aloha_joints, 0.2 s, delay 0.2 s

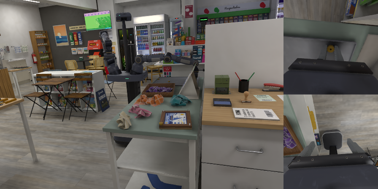R joints -47 35 -18 83 -7 74 34, 445 5 306, 0 0 -100, 0 -100 0, 110. L joints 87 68 -22 18 21 76 -4, 58 843 19, 0 0 -100, 100 -1 0, 24. Torso joints 558. Base. Camera 2305 949 576, -91 -31 -28, -30 95 -8
[1.519, 1.184, -0.377, 0.307, 0.370, 1.320, -0.075, 0.22, -0.812, 0.616, -0.311, 1.444, -0.125, 1.290, 0.585, 1.00, 0.558, 0.000, 0.000, 0.000]

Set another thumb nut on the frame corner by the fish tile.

[1.503, 1.098, -0.379, 0.391, 0.363, 1.326, -0.089, 0.14, -0.811, 0.616, -0.311, 1.445, -0.125, 1.290, 0.584, 1.00, 0.558, 0.000, 0.000, 0.000]
